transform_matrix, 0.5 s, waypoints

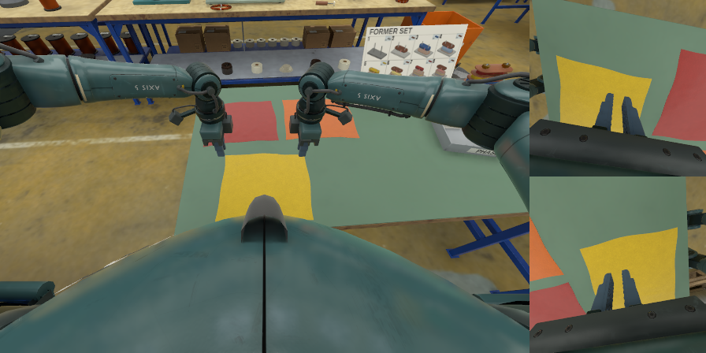R 506 -110 978, 1 0 -100, -100 -1 -1, 16. L 506 128 978, 1 -1 -100, 100 1 1, 16. Base. Head 0 55. Camera 101 1 1419, 57 0 -82, 0 -100 0
right matrix: 0.007 -1.000 0.007 0.506 -1.000 -0.007 -0.005 -0.110 0.005 -0.007 -1.000 0.978; gripper: 0.016
left matrix: -0.007 1.000 0.006 0.506 1.000 0.007 -0.007 0.128 -0.007 0.006 -1.000 0.978; gripper: 0.016
base: 0.000 0.000 0.000
head: -0.002 0.962

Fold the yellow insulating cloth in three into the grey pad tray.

right matrix: 0.007 -1.000 0.007 0.506 -1.000 -0.007 -0.004 -0.111 0.004 -0.007 -1.000 0.978
left matrix: -0.007 1.000 0.006 0.506 1.000 0.007 -0.006 0.128 -0.006 0.006 -1.000 0.978
base: -0.005 0.016 0.004
head: 0.000 0.961
